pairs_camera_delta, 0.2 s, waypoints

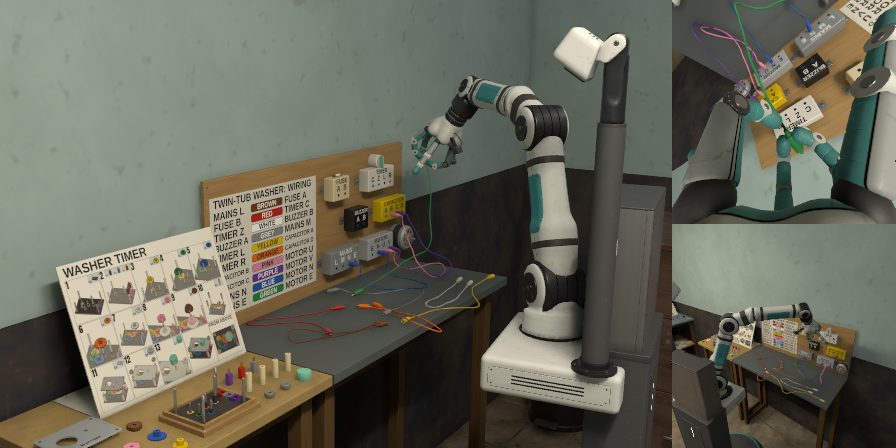R 250 -179 2377, -49 70 51, -65 -69 32, 19, tips 0 -17 132, 113 -37 129, 11 14 133, -11 14 133, -112 -36 130. Base. Camera 721, 0 -97 -22

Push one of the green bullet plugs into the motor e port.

position x=-10 y=+60 z=+8 rotation rx=-0.6 ry=+0.5 rz=-1.2 grip=-1 thumb thumb_x=+0 thumb_y=+0 thumb_z=+0 index index_x=+0 index_y=+0 index_z=-1 middle middle_x=-23 middle_y=-3 middle_z=-14 ring ring_x=+23 ring_y=-3 ring_z=-14 little little_x=-1 little_y=+0 little_z=-2 | base forward=+0 left=+0 turn_left=+0.0
